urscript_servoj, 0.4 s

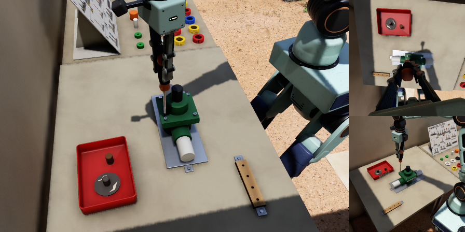R joints 24 23 32 90 -13 71 1, 526 -3 276, -1 0 -100, 15 -99 0, 28. Torso joints 346. Base. Camera 726 516 717, -27 -62 -74, -92 40 1
servoj([0.4256, 0.4018, 0.5562, 1.5720, -0.2182, 1.2367, 0.0178])
rq_move(202)
set_torso([0.346])
set_base([0.000, 0.000, 0.0000])

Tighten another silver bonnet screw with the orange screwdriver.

servoj([0.5585, 0.4405, 0.7546, 1.5763, -0.3149, 1.2547, -0.8062])
rq_move(255)
